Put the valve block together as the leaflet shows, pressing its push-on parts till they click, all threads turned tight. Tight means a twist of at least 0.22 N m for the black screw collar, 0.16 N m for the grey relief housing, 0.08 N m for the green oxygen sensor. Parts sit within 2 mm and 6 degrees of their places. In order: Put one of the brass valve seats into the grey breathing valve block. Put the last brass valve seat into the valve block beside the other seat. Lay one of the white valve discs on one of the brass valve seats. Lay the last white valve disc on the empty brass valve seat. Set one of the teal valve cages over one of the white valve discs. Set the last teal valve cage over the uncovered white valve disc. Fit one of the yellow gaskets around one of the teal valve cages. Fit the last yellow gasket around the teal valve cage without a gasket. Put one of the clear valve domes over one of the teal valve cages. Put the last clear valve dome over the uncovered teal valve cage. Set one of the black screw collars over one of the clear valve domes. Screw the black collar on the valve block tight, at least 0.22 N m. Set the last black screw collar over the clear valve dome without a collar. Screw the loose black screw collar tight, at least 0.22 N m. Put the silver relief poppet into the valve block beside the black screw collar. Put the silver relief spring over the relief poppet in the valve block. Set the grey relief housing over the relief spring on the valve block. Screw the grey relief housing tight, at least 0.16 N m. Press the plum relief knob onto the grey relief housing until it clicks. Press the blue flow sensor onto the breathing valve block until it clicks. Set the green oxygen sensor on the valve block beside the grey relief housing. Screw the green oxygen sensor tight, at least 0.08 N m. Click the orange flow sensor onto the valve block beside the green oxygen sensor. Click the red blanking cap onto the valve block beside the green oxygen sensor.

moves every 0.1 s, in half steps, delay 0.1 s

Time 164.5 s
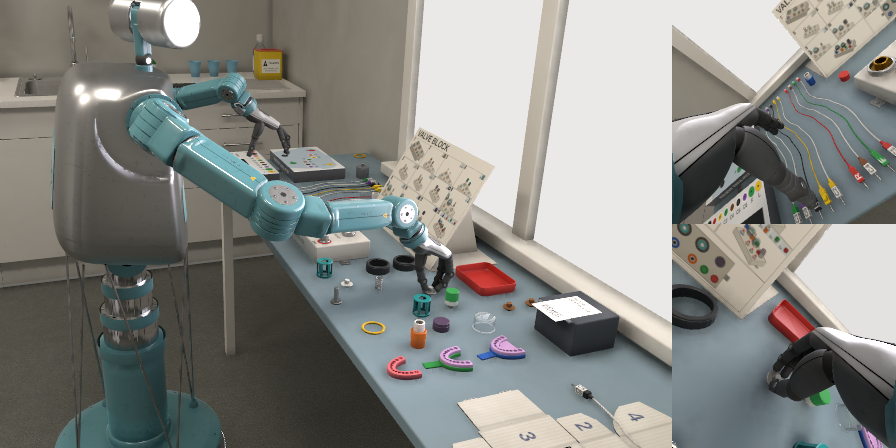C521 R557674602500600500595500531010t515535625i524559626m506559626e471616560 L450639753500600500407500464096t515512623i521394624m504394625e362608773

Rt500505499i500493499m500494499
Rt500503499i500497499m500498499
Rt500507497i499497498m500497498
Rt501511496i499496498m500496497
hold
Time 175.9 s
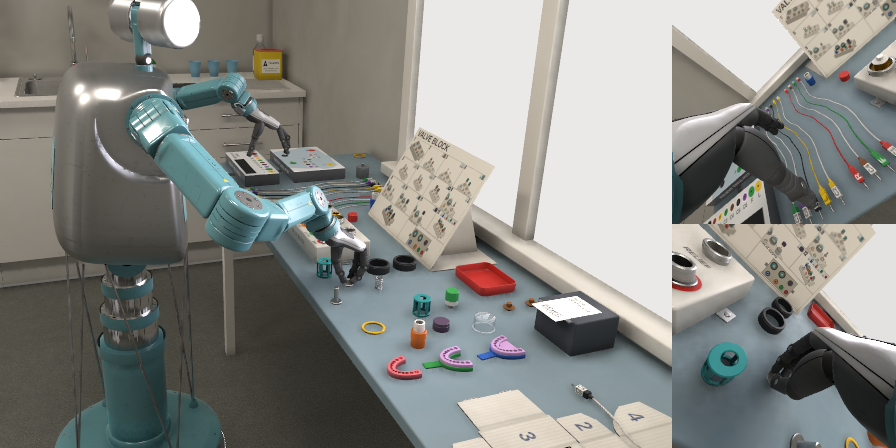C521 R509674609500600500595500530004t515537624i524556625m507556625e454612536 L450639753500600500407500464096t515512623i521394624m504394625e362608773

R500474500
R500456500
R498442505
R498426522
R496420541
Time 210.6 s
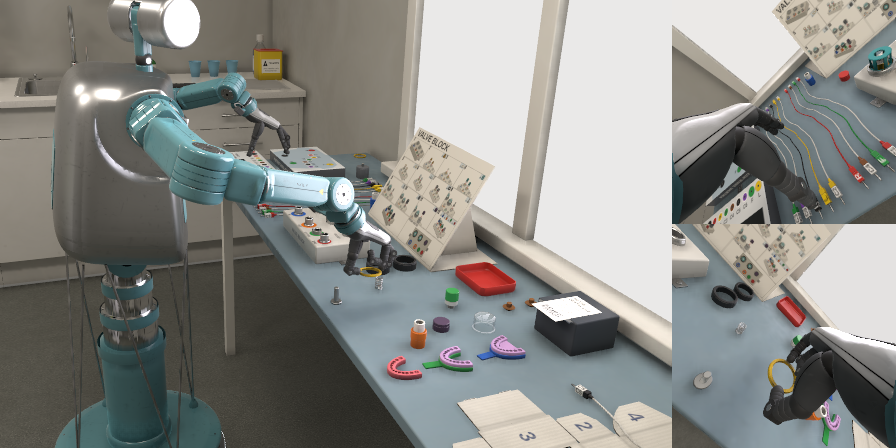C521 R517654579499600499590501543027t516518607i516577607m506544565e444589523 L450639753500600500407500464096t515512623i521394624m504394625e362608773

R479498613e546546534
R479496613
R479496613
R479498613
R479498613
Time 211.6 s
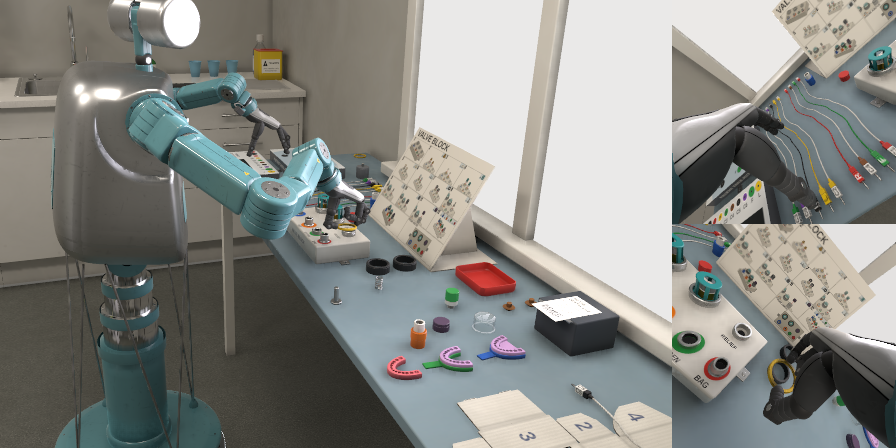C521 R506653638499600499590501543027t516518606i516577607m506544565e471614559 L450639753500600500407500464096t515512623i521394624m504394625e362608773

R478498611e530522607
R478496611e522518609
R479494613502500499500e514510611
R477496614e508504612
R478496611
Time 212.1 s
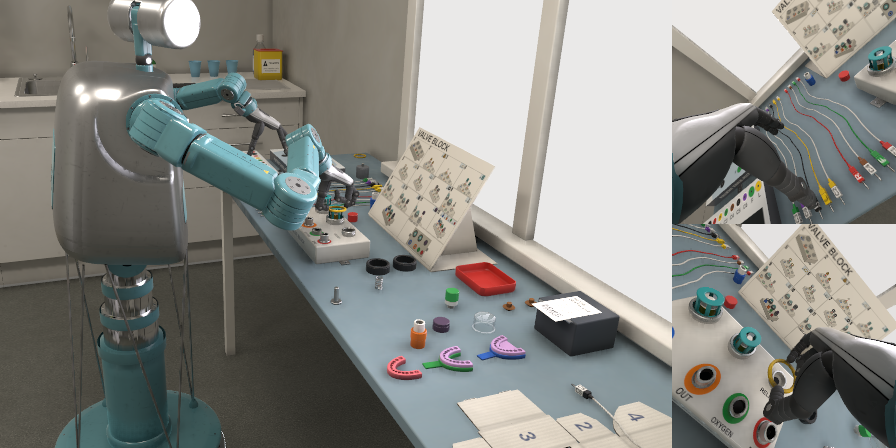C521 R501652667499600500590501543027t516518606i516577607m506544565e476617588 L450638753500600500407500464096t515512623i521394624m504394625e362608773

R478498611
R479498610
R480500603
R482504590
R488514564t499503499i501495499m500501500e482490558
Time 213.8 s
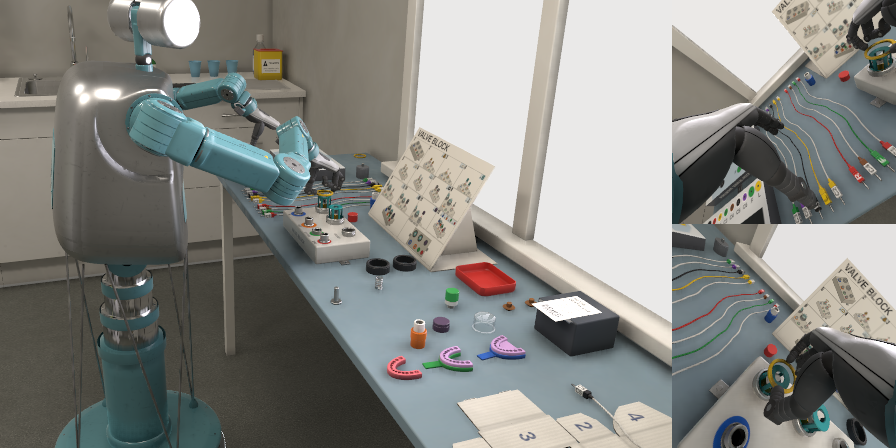C521 R494656702499600506590498543028t516519606i516577607m506545565e471618616 L450638753500600500407500464096t515512623i521394624m504394625e362608773

R498526501
R500526500
R502522499
R500514500
hold
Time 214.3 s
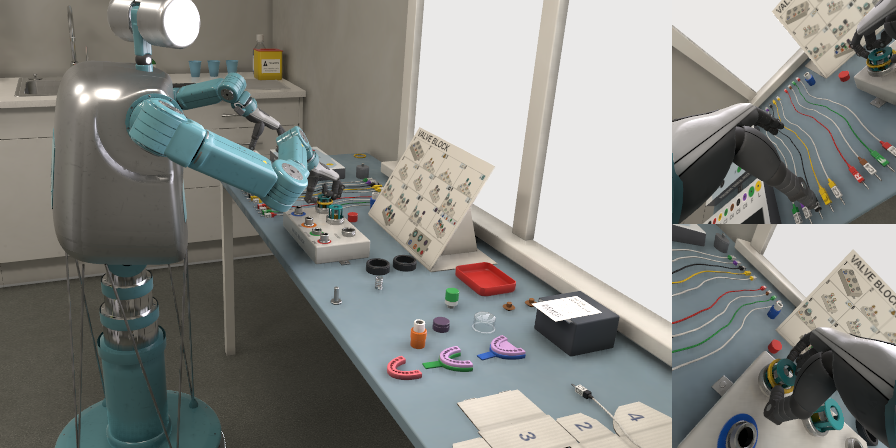C521 R494662702499600507590498543028t516519606i516577607m506545565e469621615 L450639753500600500407500464096t515512623i521394624m504394625e362608773

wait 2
Lm500501500
Li498500500m500515500
Li496500500m500547485
Li495500500m501555465
Lm502543453
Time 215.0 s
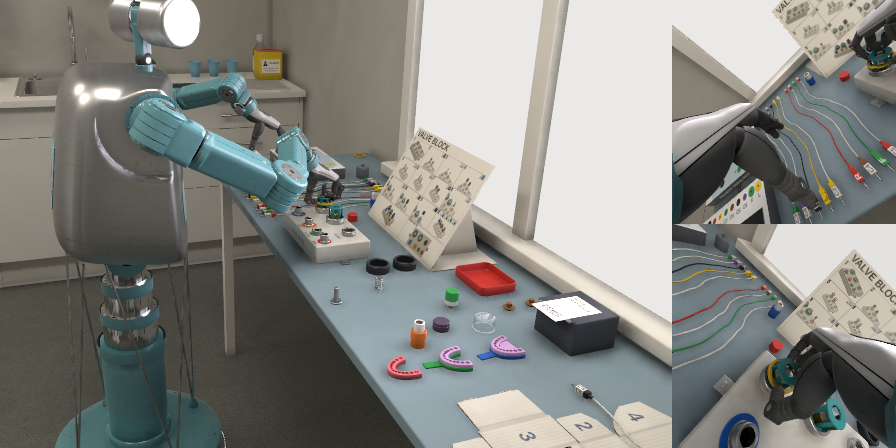C521 R494662702499600507590498543028t516519606i516577607m506545565e469621615 L450639753500600500407500464087t515512623i518395624m504426619e362608773

Li498500500m502519463
hold
hold
hold
Rt500501500i500497500 L497504520500486500500t500495501i499505501
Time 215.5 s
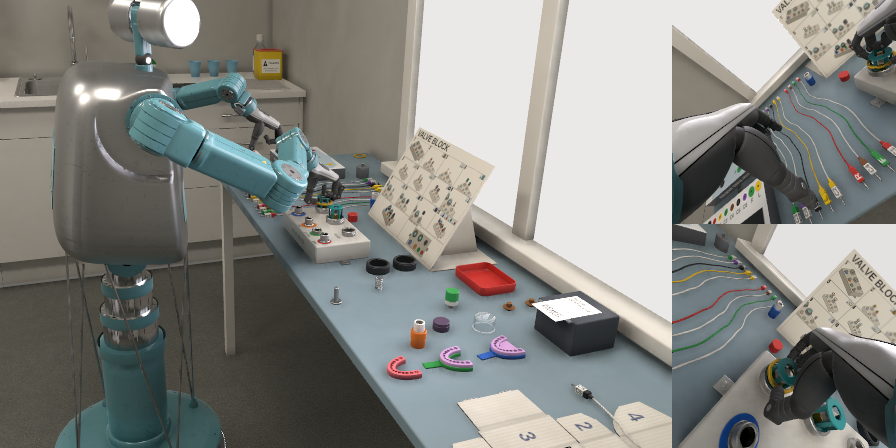C521 R494662702499600507590498543028t516519606i516577607m506545565e469621615 L450639753500600500407500464072t515512623i516395624m506456575e362608773

R500500500t500501500i500499500 L493506541500470500500t500489501i499511501
R500488500t500499500i500501500 L491508553500462500500t500488501i500511501
R500474500t500498500i500502501 L491510553500462500500t500489499i500512496
R503454496t499497501i499503502 L492510555500462500500t500489494i500513489
R502440487t499495504i499504504m500499504 L492508555500462500500t500488487i500508492
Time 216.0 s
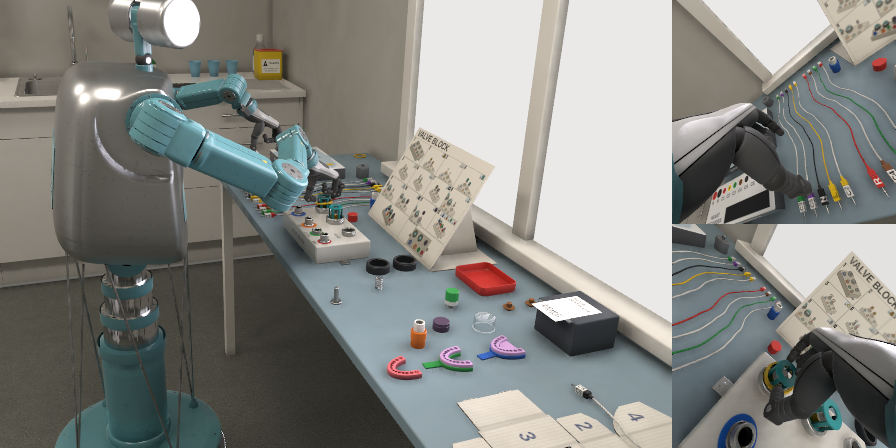C521 R493658702499600507590498543030t516517607i516578608m506545565e470619615 L449640764500600500420500441049t516498624i515411623m506456575e360608773

R506438458500502500500m500499507e525476467 L492508555500460500500t500496493i500504492
R508448424498502501500t500497503m500499507 L491510553501460502500t500498494i500502495
R510464400498502501500m500500505 L491508553501462502500t500497498i500503498m500500499
R512480390496502500500m500500503 L491508553502462499500t499498496i500501498
R513490387496504500500m500500502 L492508555502460499500
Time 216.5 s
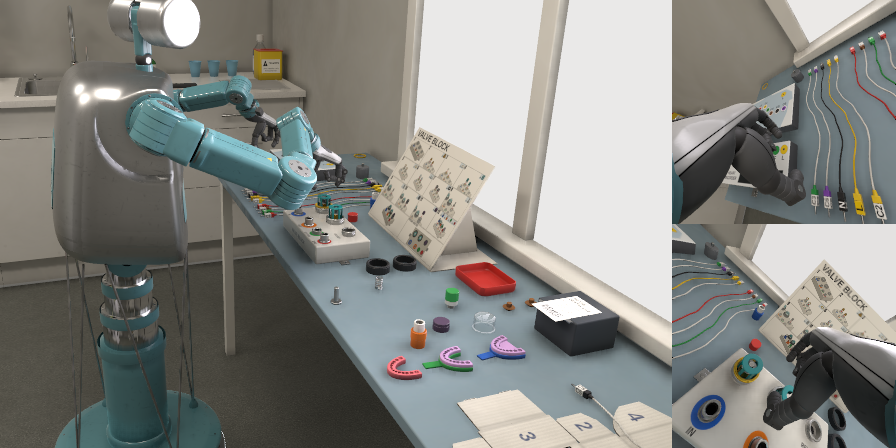C521 R495645686499600506591498542036t515512611i515582612m506544572e476617599 L446643779500600499445499416035t516488613i515419613m506456574e362609773

R513492387e507496398 L492510555501460502500t500500498
R512492386497502502500 L494510554501462502500
R512492386497502502500 L493510552500462500500
R511492388496502500500 L491508553502462499500
R511492388496504500500 L491510553500460500500
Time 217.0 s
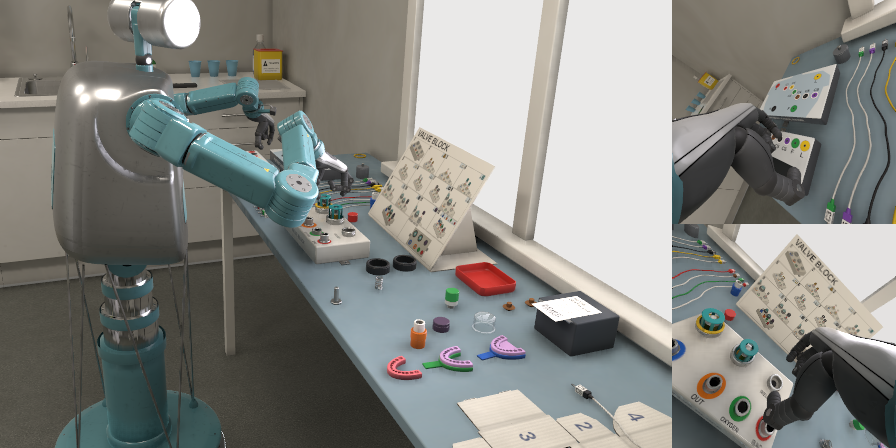C521 R498643656500600504592499540035t515512611i515582612m506544574e475615571 L444645793500600499478499403035t515487611i515419612m506456574e367612772

R513492387 L491512553501460502500
R513492387498502501500e463464390 L492516551501462502500
R511490388496502500500e457456395 L495522540502466499500
R512490390496504500500e450452402 L496526525502472499500
R511492397e444446408 L498518513501484502500
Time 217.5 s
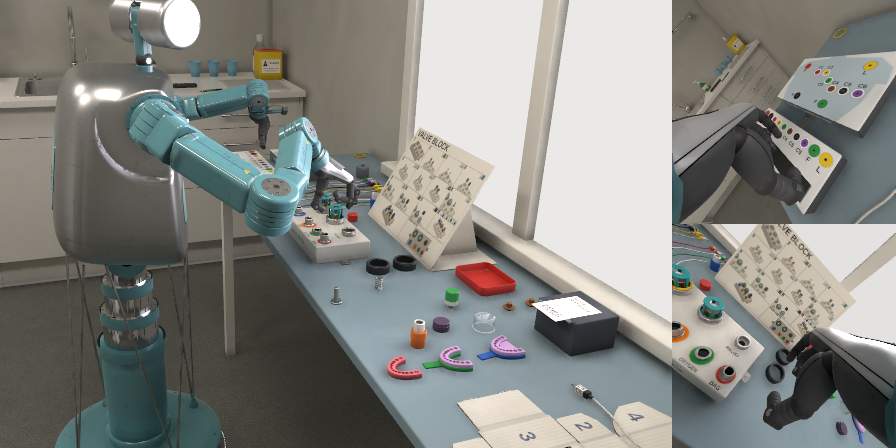C521 R501640627500600501593499537035t515512611i515582612m506544574e464606544 L442650805500600499511499401035t515487611i515419612m506456574e374615770

R510494407498502501500e444448421 L499506503501494502500
R507494427498502501500 L500500500
R504494450
R502498476
R502500492
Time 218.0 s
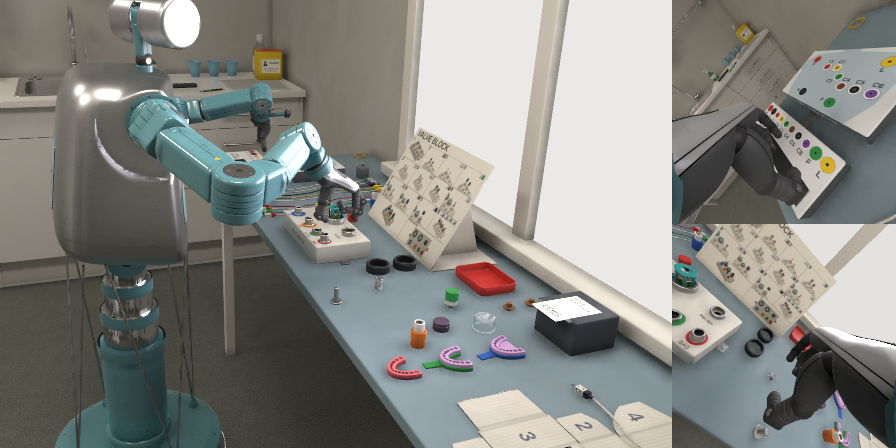C521 R503639608500600500593500536035t515512611i515582612m506544574e454596530 L442651806500600500516500401035t515487611i515419612m506456574e375616770

R502500499
hold
hold
B501503498
B503512492
B507524484
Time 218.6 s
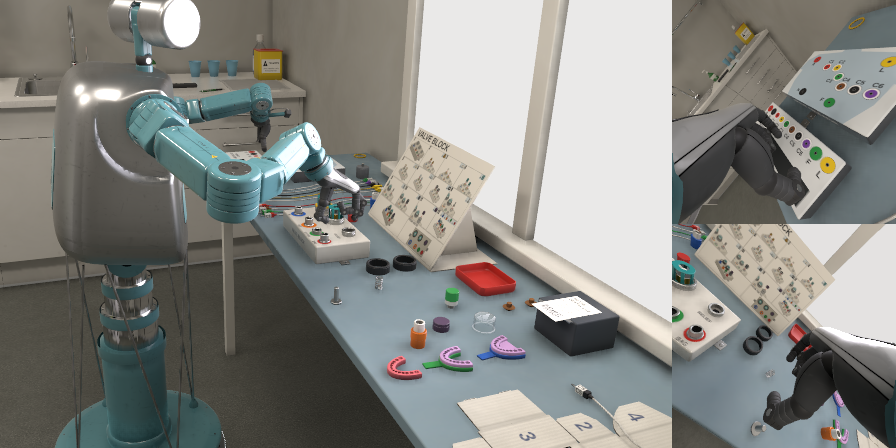C521 R503639607500600500594500535035t515512611i515582612m506544574e452596531 L443651806500600500515500401035t515487611i515419612m506456574e376616772

B511537476
B514548470
B517555465
B518558462
B518558461
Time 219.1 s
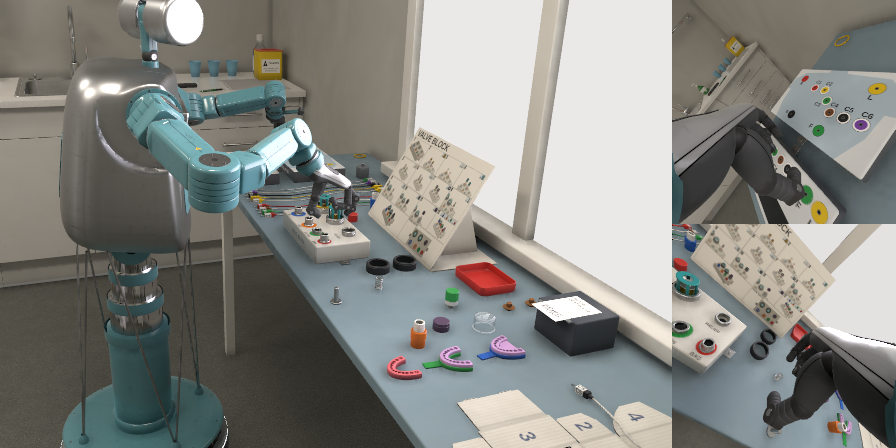C521 R497639619500600500597500525035t515512611i515582612m506544574e438596549 L459651823500600500505500400035t515487611i515419612m506456574e390616797

B517556463
B515551467
B513543472
B510532479
B506519487
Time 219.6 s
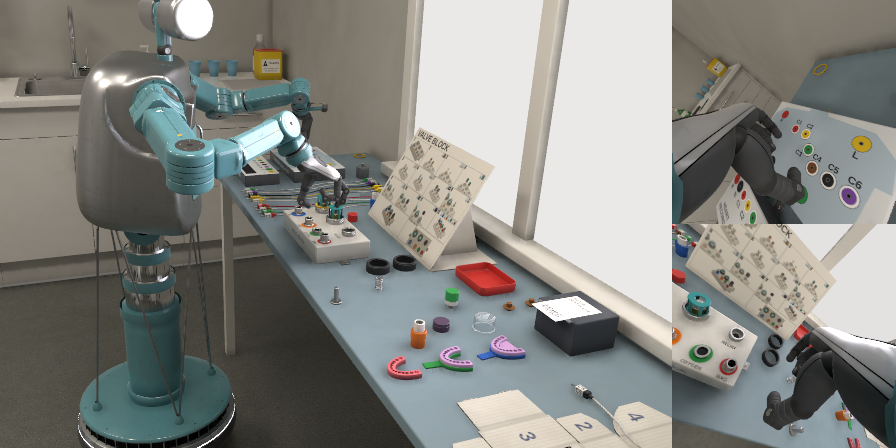C521 R493639632500600500599500513035t515512611i515582612m506544574e426596569 L480651839500600500492500400035t515487611i515419612m506456574e407616821

B502508494
B500508495
B500519489
B500533481
B501546474
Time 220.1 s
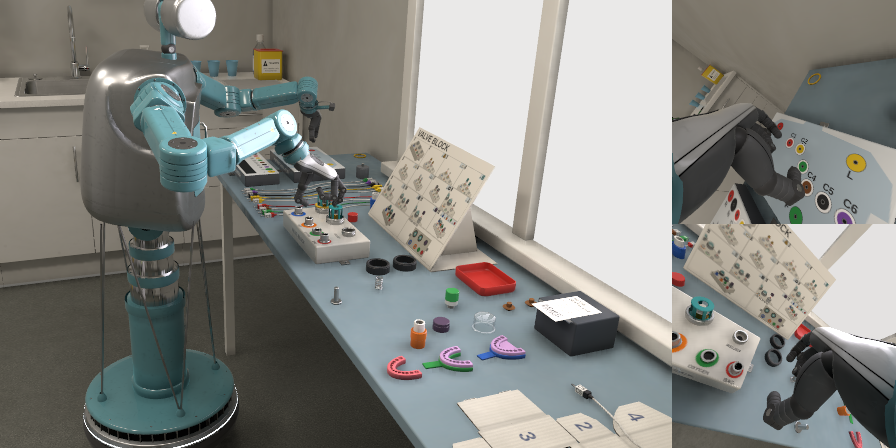C521 R490639635500600501600500509035t515512611i515582612m506544574e420596576 L486651843500600500488500401035t515487611i515419612m506456574e412616829

B502555469
B502560466
B502562464
B502561465
B502557467
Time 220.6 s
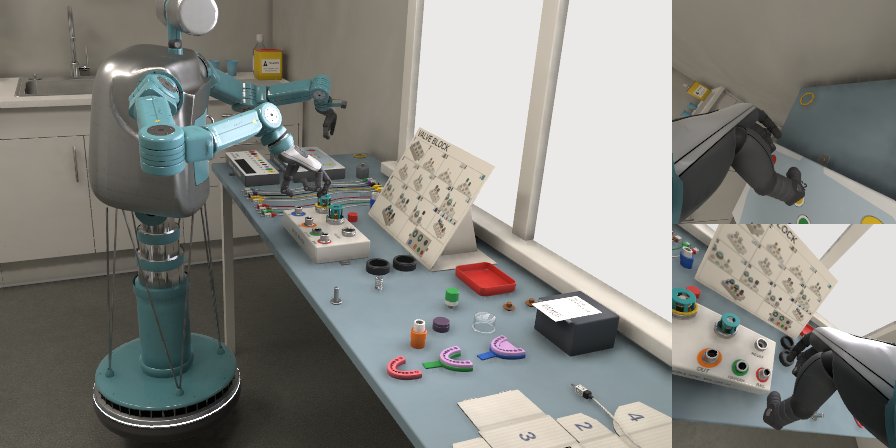C521 R480639653500600500600500497035t515512611i515582612m506544574e403596603 L501651859500600500476500403035t515487611i515419612m506456574e427616855

B502550471
B502540477
B501528484
B500514491
hold
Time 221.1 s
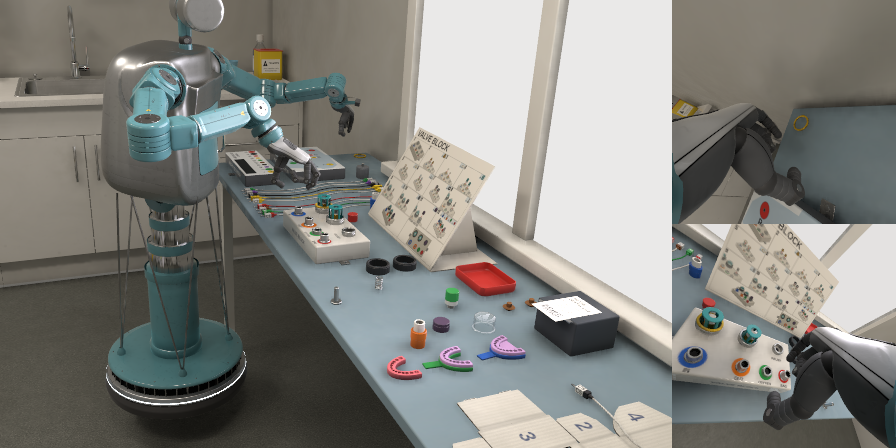C521 R474639666500600500599500488035t515512611i515582612m506544574e394596621 L514651870499600500467500406035t515487611i515419612m506456574e438616869

hold
hold
hold
hold
hold
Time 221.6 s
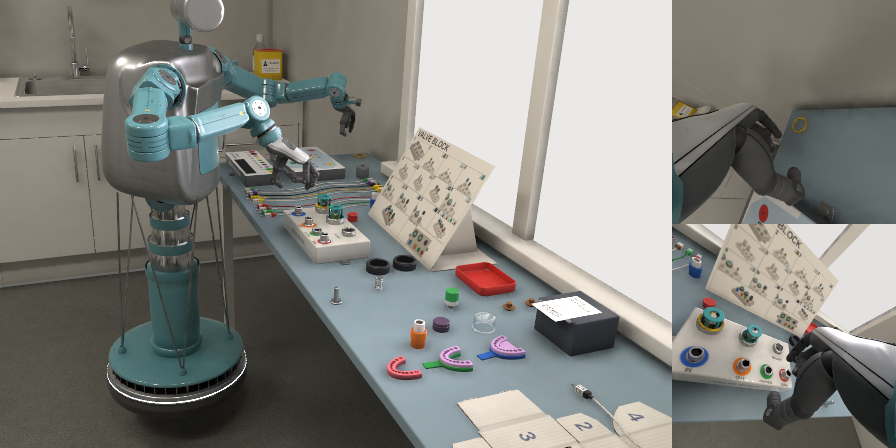C521 R474639665500600500599500488035t515512611i515582612m506544574e394596620 L514651869500600500467500406035t515487611i515419612m506456574e438616869

hold
L479502491
L456506479
L431508470
L425510476
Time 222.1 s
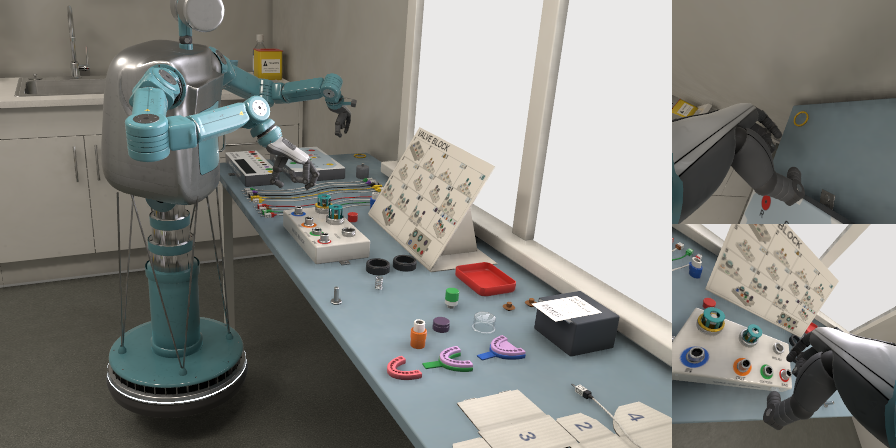C521 R474639665500600500599500488035t515512611i515582612m506544574e394596620 L506652865500600500467500406035t515487611i515419612m506456574e432616872

L468512516
L524512560
L561510580
L572506583
L576504581
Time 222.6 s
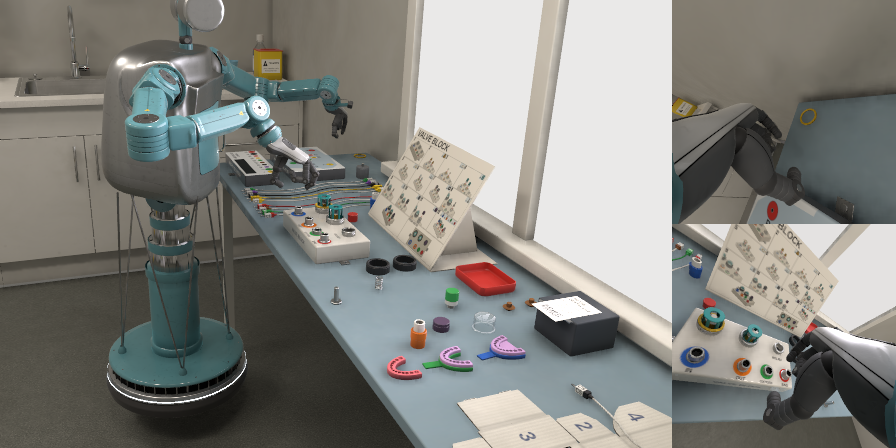C521 R474639665500600500599500487035t515512611i515582612m506544574e394596620 L511655878499600500467499406035t515487611i515419612m506456574e432615873

L576506581
L571508577
L562510566
L544518546
L526522527
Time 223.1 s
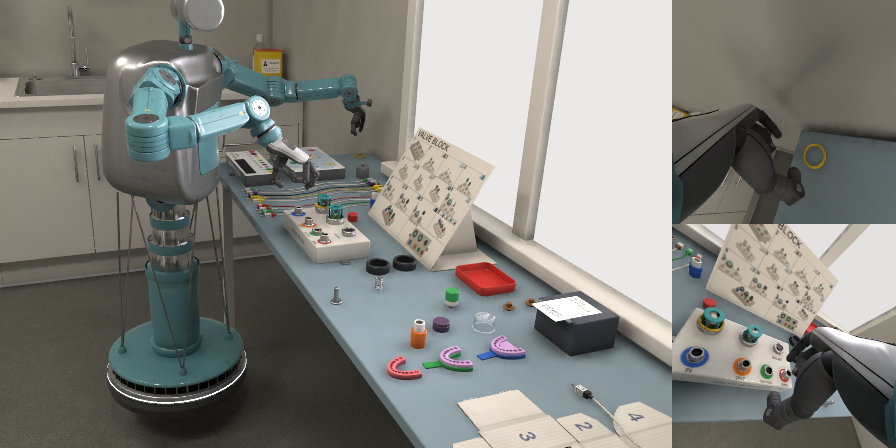C521 R474639665500600500599500487035t515512611i515582612m506544574e394596620 L527657896499600499467499405035t515487611i515419612m506456574e446612864

L511516512
hold
hold
hold
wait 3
L499524498
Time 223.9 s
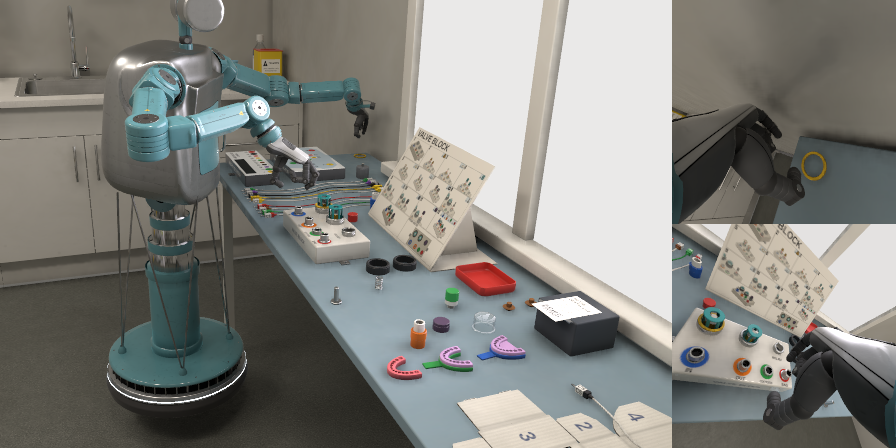C521 R474639665500600500599500487035t515512611i515582612m506544574e394596620 L528659897500600500467500406035t515487611i515419612m506456574e447612863

L498546497
L500560496
L501562497501500497500
L500560500
L500552500
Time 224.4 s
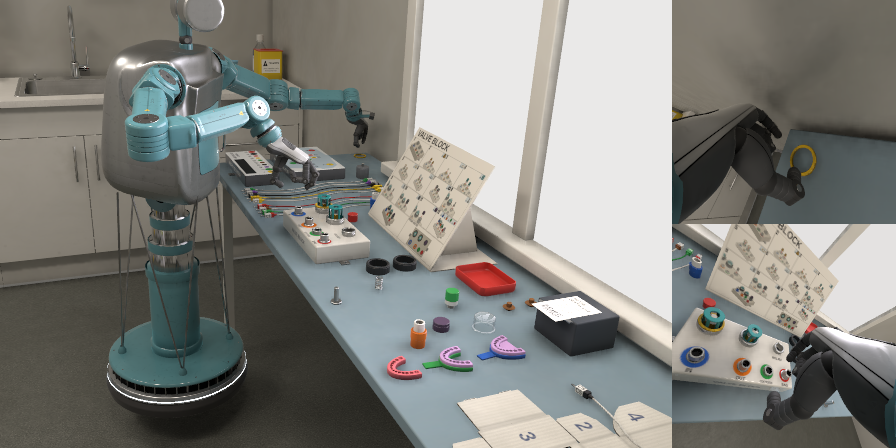C521 R474639665500600500599500487035t515512611i515582612m506544574e394596620 L528672897500600500467500406035t515487611i515419612m506456574e448617859

L500536500
L500522500
L500516500
L500512500
L500508500
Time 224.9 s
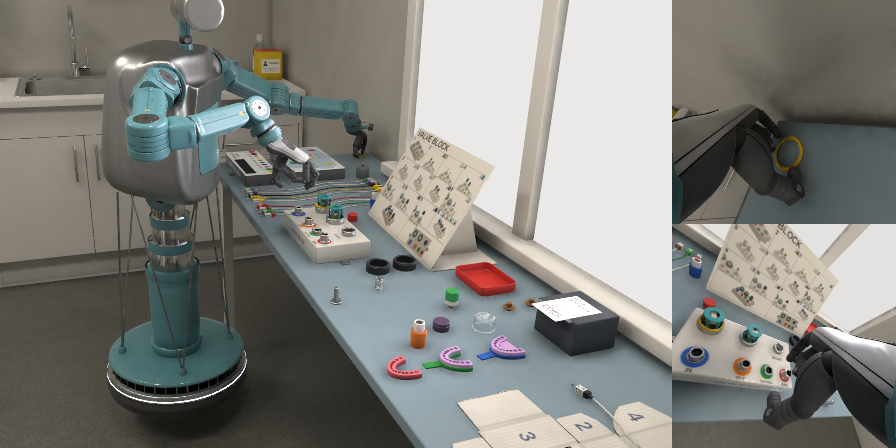C521 R474639665500600500599500487035t515512611i515582612m506544574e394596620 L528679897501600500467501406035t515487611i515419612m506456574e449618857

hold
hold
L500510500t501498497i501502496
Lt501495496i501505496
L500512500
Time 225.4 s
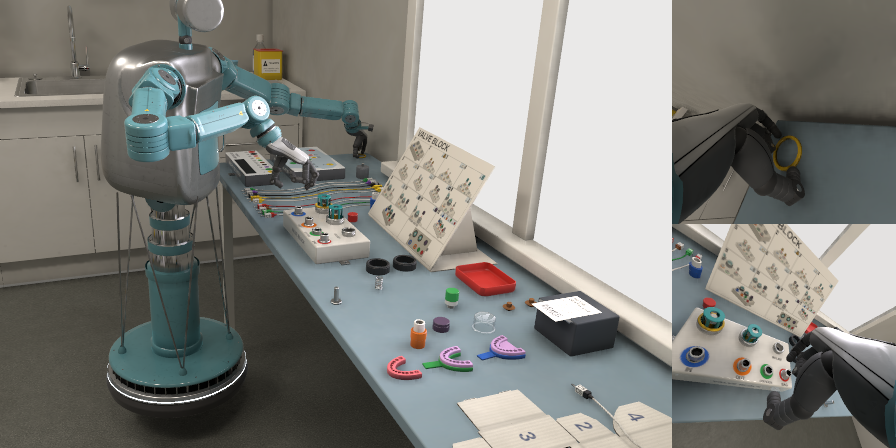C521 R474639665500600500599500487035t515512611i515582612m506544574e394596620 L528680897501600500467500406031t516485608i516422609m506456574e449618856

Lt501495498i500504499
L500506500t500499500i500501500
Lt500498500i500503499m500500499
Lt500497500i501504499m500500497
hold
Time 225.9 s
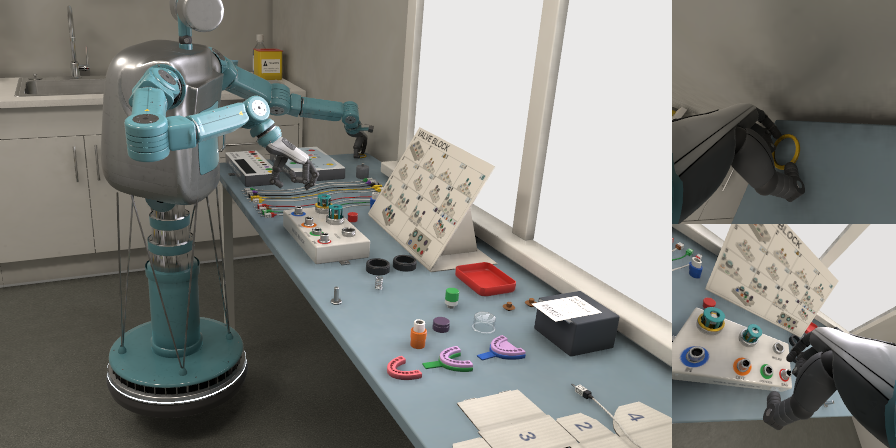C521 R474639665500600500599500487035t515512611i515582612m506544574e394596620 L529681897501600500467501406028t516482607i516423607m506456573e450618856

Lm500500497
Lm500500497
hold
Lm500500497
hold
Lm500500497
hold
L497502499
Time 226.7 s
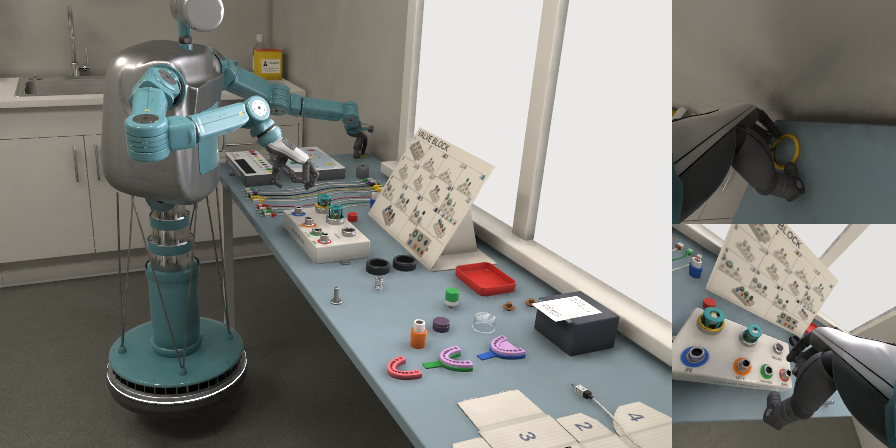C521 R474639665500600500599500487035t515512611i515582612m506544574e394596620 L529681897501600500467501406028t516482607i516423607m506456566e450618856

L497494499m500499498
L498488501
L500480500
L500470500
L500456500e492482523
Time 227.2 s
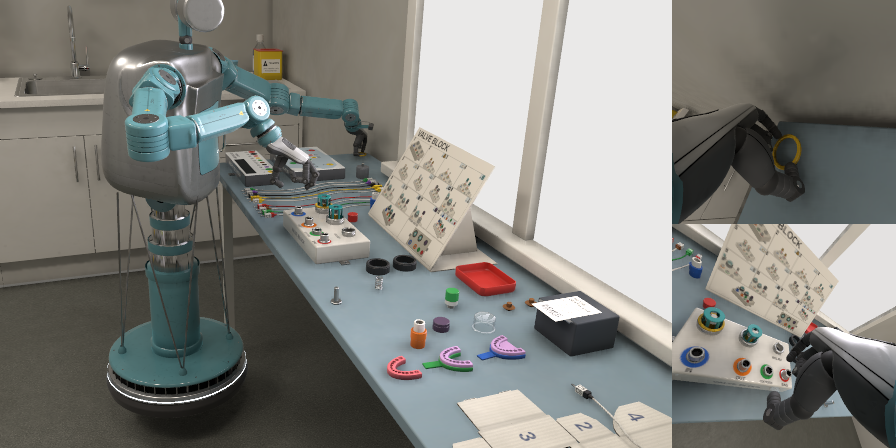C521 R474639665500600500599500487035t515512611i515582612m506544574e394596620 L528677897501600500467501406028t516482607i517424607m506455564e448618858

L498436497500502500500e485478531
L492418491500508500500
L479414475498514501500t500496499i500504500
L463424454498520501500
L448444435500524500500
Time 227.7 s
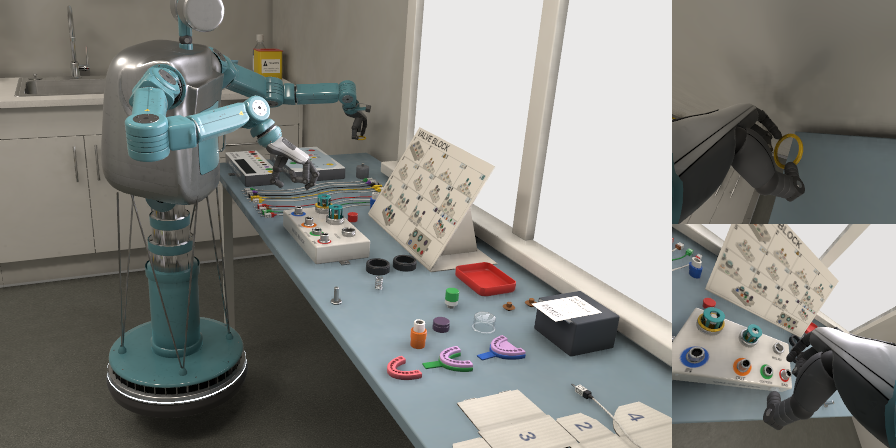C521 R474639665500600500599500487035t515512611i515582612m506544574e394596620 L524658892501600500459501409027t516482607i516424608m506455564e440613869

L438468422501526502500
L432482416499526503500
L431490415497526502500
L434490415498526501500
L433490414498526501500
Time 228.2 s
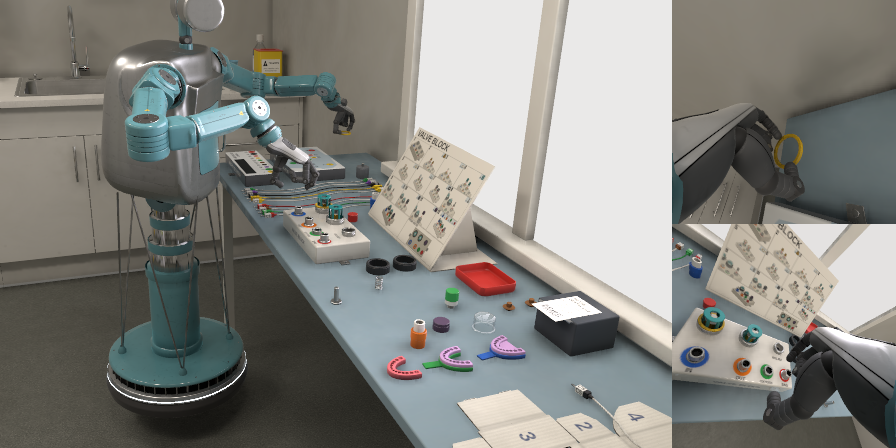C521 R474639665500600500599500487035t515512611i515582612m506544574e394596620 L507652871501600501439501421027t516482607i516424608m506455564e424609880

L459484420498524501500e485480513
L502474430498524501500
L544470455498524501500
L567474485498522501500
L569482505498518501500
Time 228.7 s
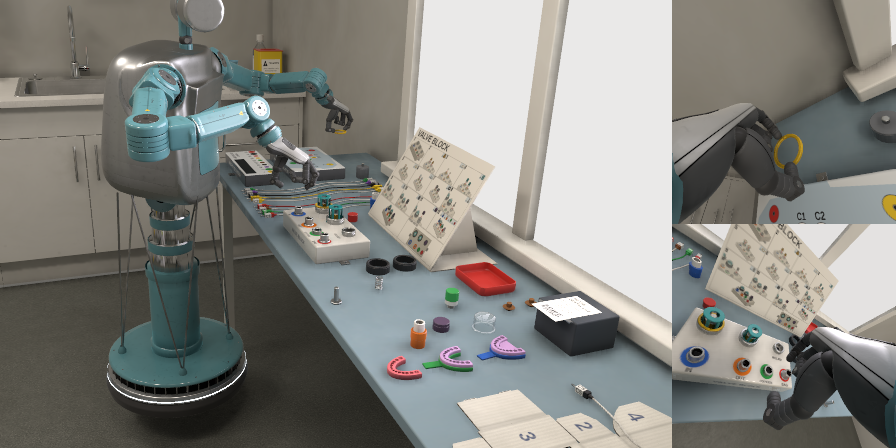C521 R474639665500600500599500487035t515512611i515582612m506544574e394596620 L510646857501600500423501436027t516482607i516424608m506455564e428610878

L555486508500514500500
L535492505500510500500
hold
L503500501
L500500500
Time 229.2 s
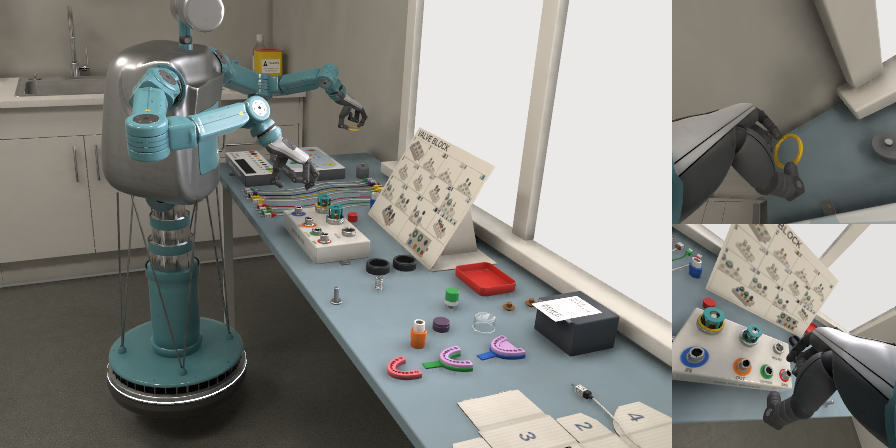C521 R474639665500600500599500488035t515512611i515582612m506544574e394596620 L518644858500600500419500442027t516482607i516424608m506455564e433611875

hold
B500499500
B502494502
B506484506
B511473511
B515462515
B519454518
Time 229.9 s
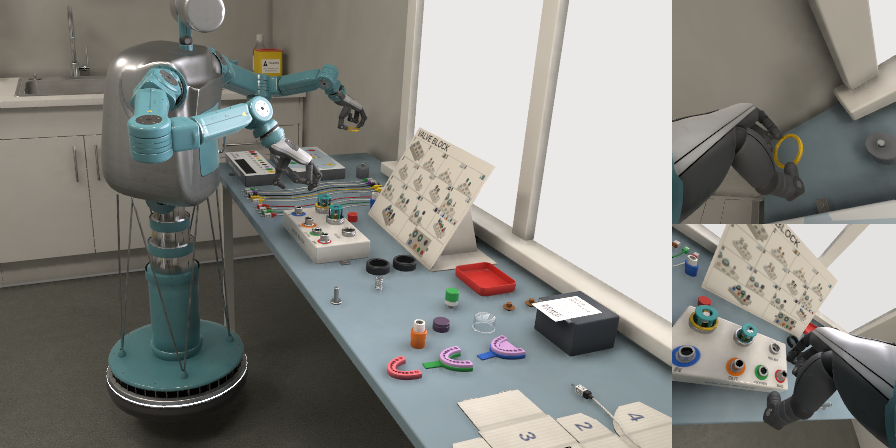C521 R478639659500600500599500490035t515512611i515582612m506544574e401596610 L518644853500600500420500440027t516482607i516424608m506455564e432611865

B522447521
B523443523
B524441524
B524441524
B524443523
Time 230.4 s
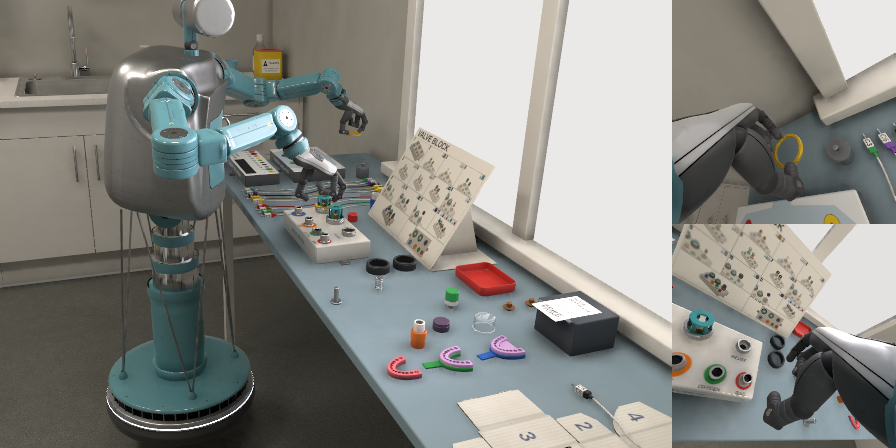C521 R495639637500600500600500498035t515512611i515582612m506544574e423596581 L518644833500600500425500434027t516482607i516424608m506455564e432611838

B522448521
B519454518
B515462515
B511471511
B507482507
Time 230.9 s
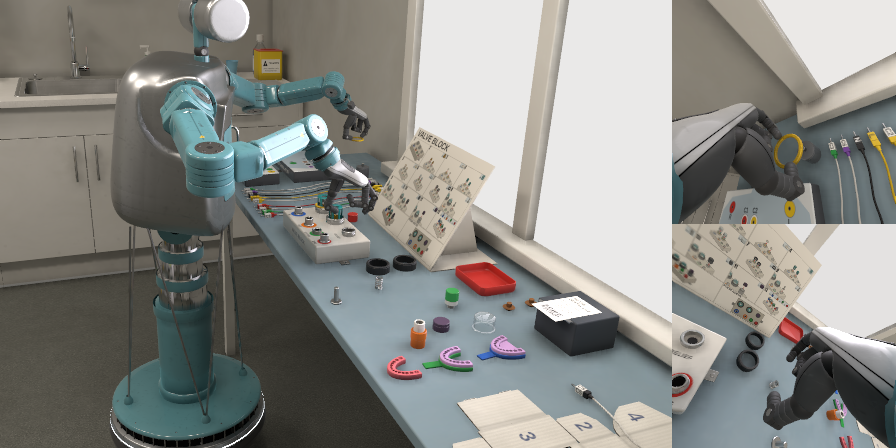C521 R511639619500600500600500505035t515512611i515582612m506544574e441596560 L520644816500600500430500428027t516482607i516424608m506455564e433611817

B503492503
B501494503
B502485506
B505472511
B508460515
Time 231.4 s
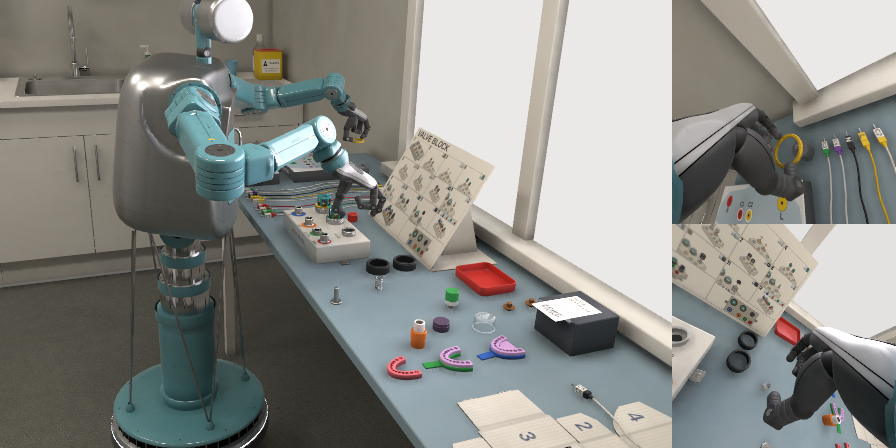C521 R515638615500600500600500507035t515512611i515582612m506544574e447596553 L519644813500600500432500427027t516482607i516424608m506455564e433611810

B510450518
B512443520
B513439522
Lt499497499i501505498 B513437524
B513438524
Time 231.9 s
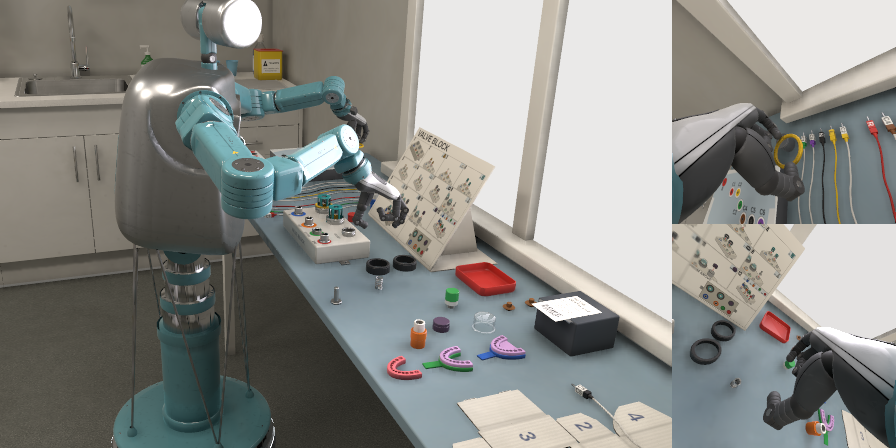C521 R529639595500600500599500515035t515512611i515582612m506544574e466596527 L519644792500600500437500422027t516482607i516424608m506455564e432611782

B512440522
B511445520
B510452518
B508461515
B505471511
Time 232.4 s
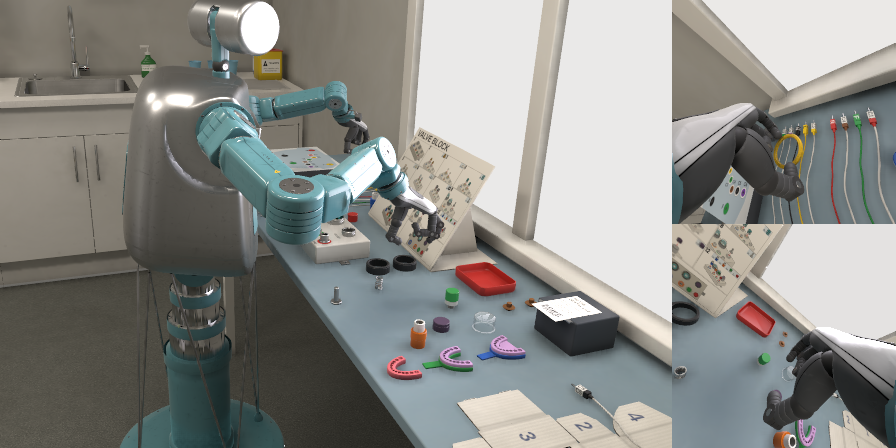C521 R544639576500600500597500523035t515512611i515582612m506544574e486596505 L519643771500600500444500417027t516482607i516424608m506455564e433611757

B503482507
B501492503
B500493503
B500483507
B500469512
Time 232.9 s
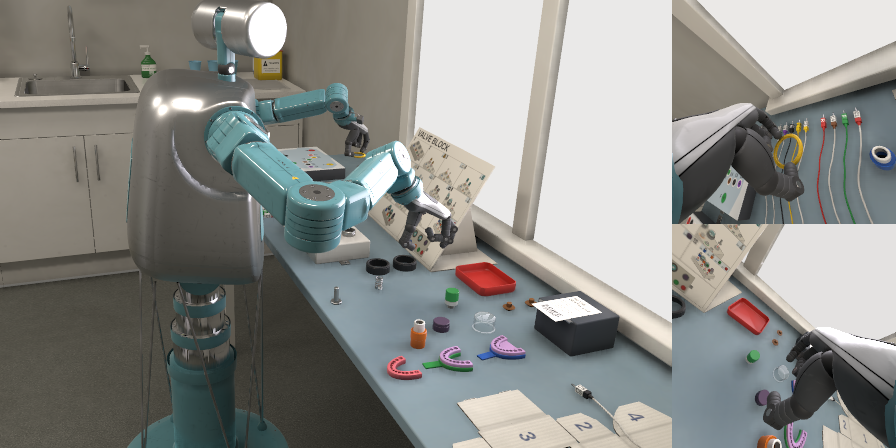C521 R548638572500600500597500525035t515512611i515582612m506544574e491596499 L518644767500600500446500416027t515482607i516424608m506455564e433611749

B501457516
B501448519
B501442521
B501438523
B501436524
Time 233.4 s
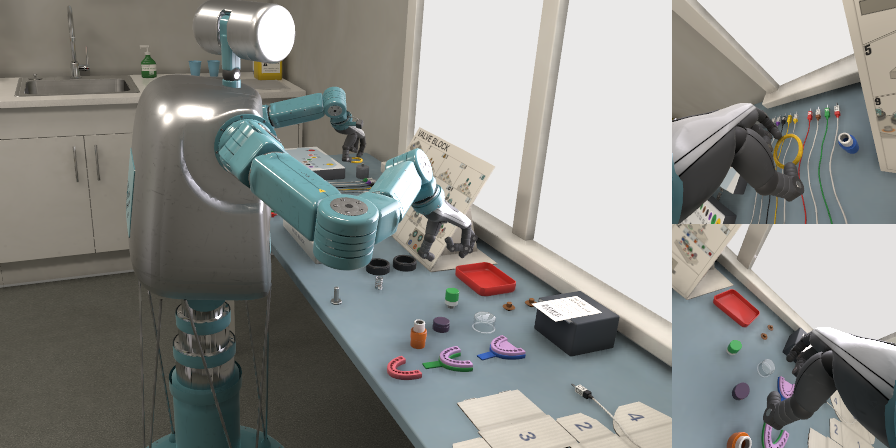C521 R558639555500600500595500531035t515512611i515582612m506544574e508596477 L515644747500600500451500413027t515482607i516424608m506455564e431611723

B501437524
B501440523
B501446521
B501453518
B501463514
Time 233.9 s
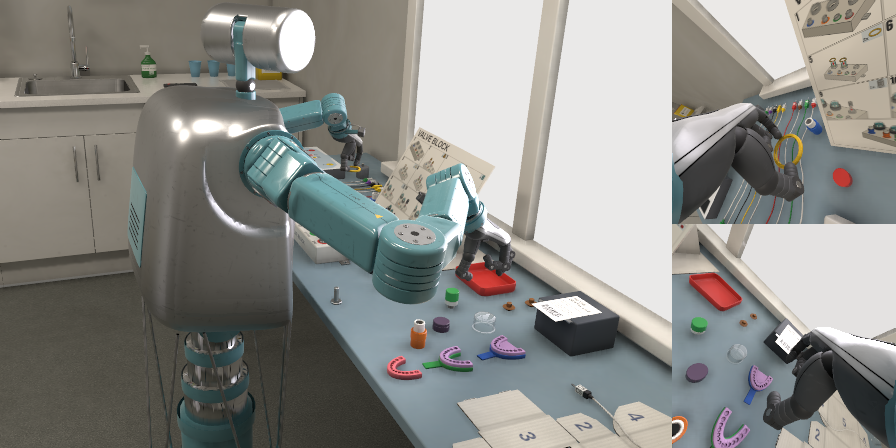C521 R573639535500600500592500539035t515512611i515582612m506544574e528596455 L513643724500600500459500409027t515482607i516424608m506455564e431611693

B500475509
B500487505
B500494503
B498490504
B496479507
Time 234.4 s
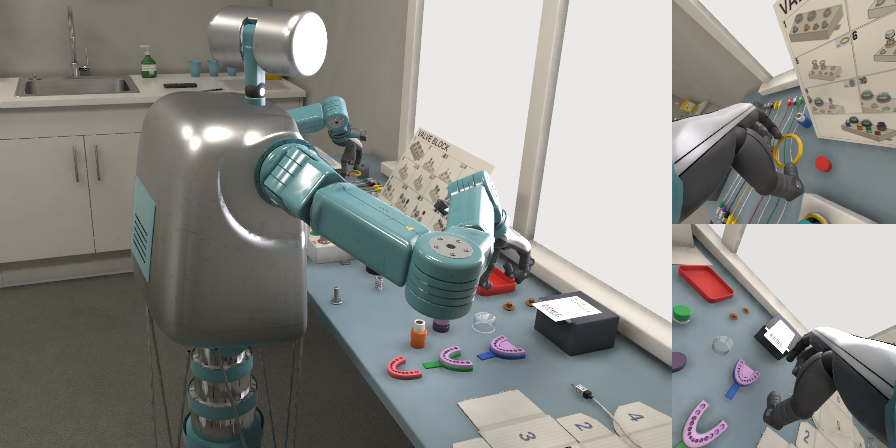C521 R578639530500600500591500542035t515512611i515582612m506544574e534596449 L513644717500600500462500408027t515482607i516424608m506455564e431611685

B494466512
B492455516
B491446519
B490441521
B490438523
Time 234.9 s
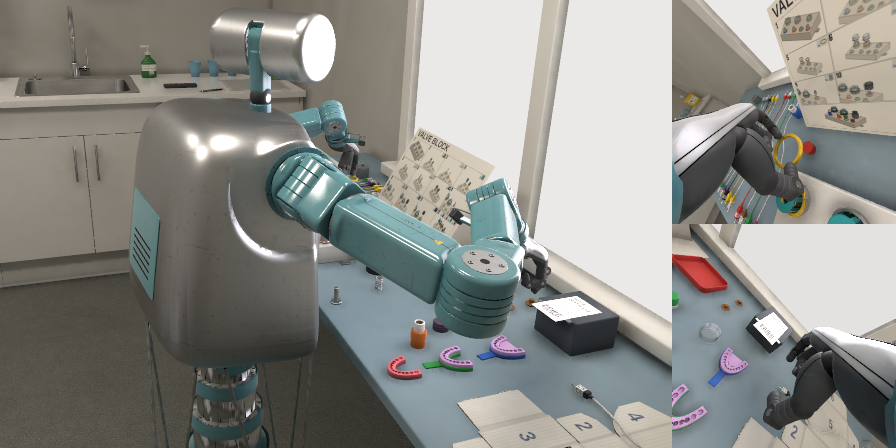C521 R585639516500600500588500547035t515512611i515582612m506544574e547596430 L510644698500600500467500406027t515482607i516424608m506455564e430611659

B489436523
B489437523
B490441521
B491446519
B493453517
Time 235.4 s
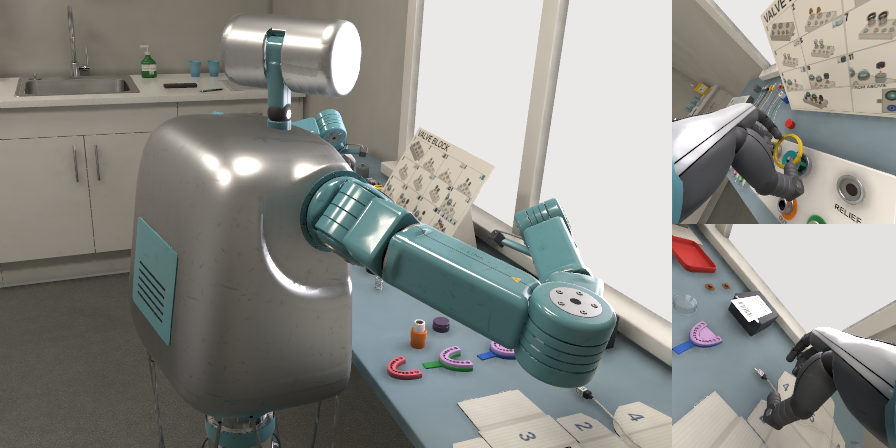C521 R597639494500600500584500554035t515512611i515582612m506544574e567596407 L507643670500600500475500403027t515482607i516424608m506455564e431611626

B494463514
B495473510
B497485506
hold
hold
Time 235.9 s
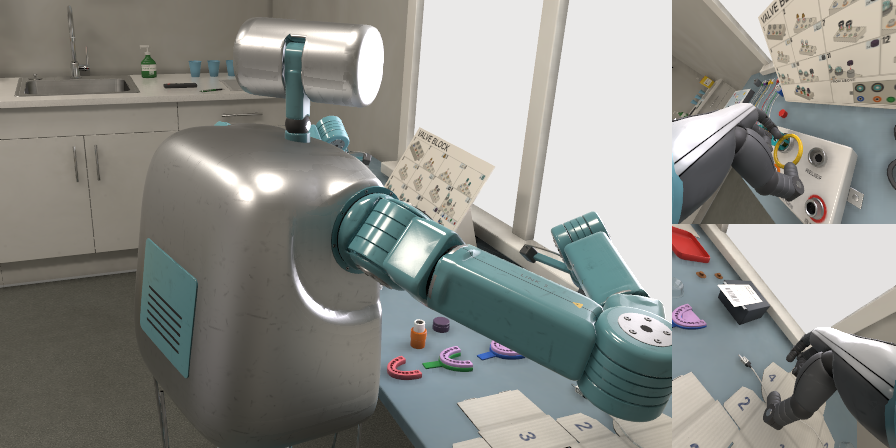C521 R604639485500600500582500558035t515512611i515582612m506544574e575596399 L506643657500600500479501402027t515482607i516424608m506455564e432611613

hold
hold
Lt501497499
hold
hold
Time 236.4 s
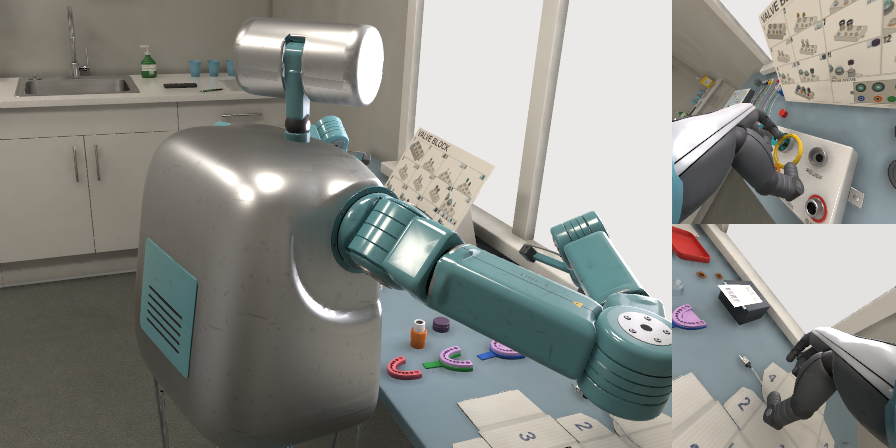C521 R603639486500600500582500558035t515512611i515582612m506544574e575596399 L506644658500600500479500402027t516482607i516424608m506455564e432611613

L496506521
L492512543
L489520566
L487526579
L485530580500500500500
